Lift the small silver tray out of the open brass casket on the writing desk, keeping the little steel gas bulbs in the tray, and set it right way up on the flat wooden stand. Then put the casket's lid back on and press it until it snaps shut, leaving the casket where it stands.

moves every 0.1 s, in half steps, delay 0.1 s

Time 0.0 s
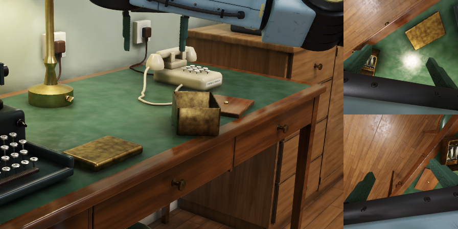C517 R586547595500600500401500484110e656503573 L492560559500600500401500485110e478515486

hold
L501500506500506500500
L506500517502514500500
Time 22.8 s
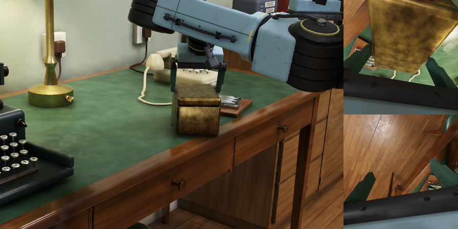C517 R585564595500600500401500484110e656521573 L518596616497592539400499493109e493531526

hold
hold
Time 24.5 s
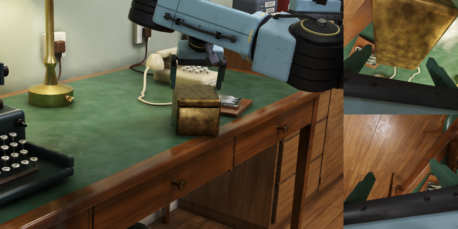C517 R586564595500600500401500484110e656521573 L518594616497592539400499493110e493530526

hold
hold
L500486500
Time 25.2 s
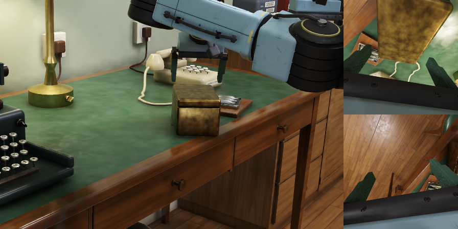C517 R586564595500600500401500484110e656521573 L519585615497592539400500493110e493526524

L512432458
L510452460
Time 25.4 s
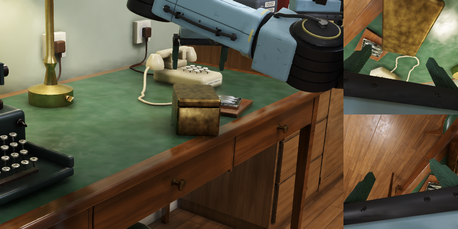C517 R586564595500600500401500484110e656521573 L520577611497592539400500493110e491523520

L508472473
L505488486
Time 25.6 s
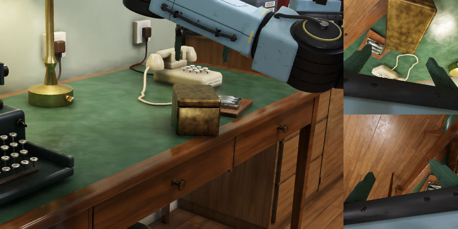C517 R586564595500600500401500484110e656521573 L521572607497592539400500493110e490522518

hold
hold
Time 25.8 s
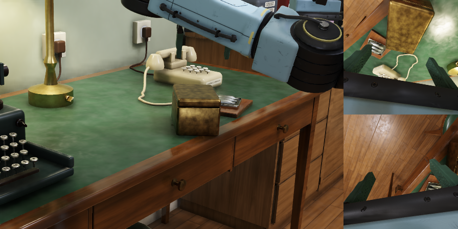C517 R586564595500600500401500484110e656521573 L521571606497592539400500493110e490522518

hold
hold
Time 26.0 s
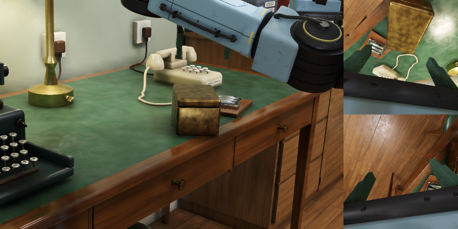C517 R586564595500600500401500484110e656521573 L521571606497592539400500493110e490522518

L500500500
hold
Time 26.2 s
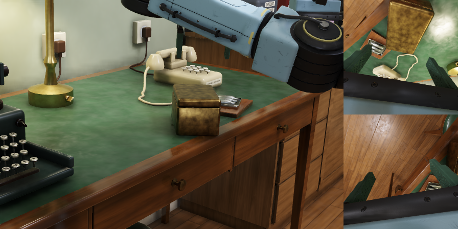C517 R586564595500600500401500484110e656521573 L521571606497592539400500493110e490522518

hold
hold
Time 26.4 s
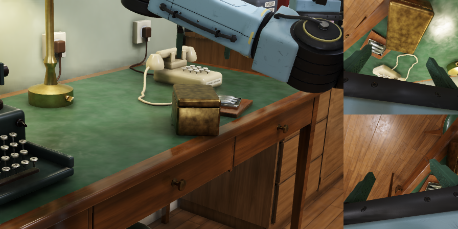C517 R586564595500600500401500484110e656521573 L521571606497592539400500493110e490522518

hold
hold
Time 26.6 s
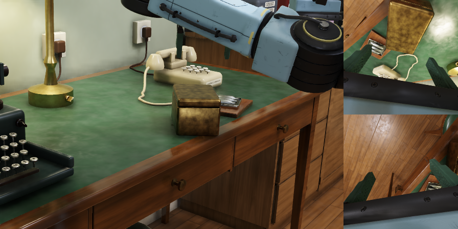C517 R586564595500600500401500484110e656521573 L521571606497592539400500493110e490522518

done
